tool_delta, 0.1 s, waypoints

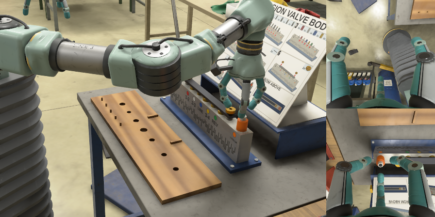R 215 472 897, 0 100 0, 9 0 100, 49, tips 0 -33 146, 28 16 146, -28 16 147. L -369 364 1355, 0 100 0, 79 0 -61, 142, tips 0 82 147, 71 -41 147, -71 -41 147. Base. Camera 644, 2 48 88, 100 -4 0

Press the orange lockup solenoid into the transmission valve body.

R541480465501500500501t500499500i501500500m499500500 L499499500500500500500 B500500500
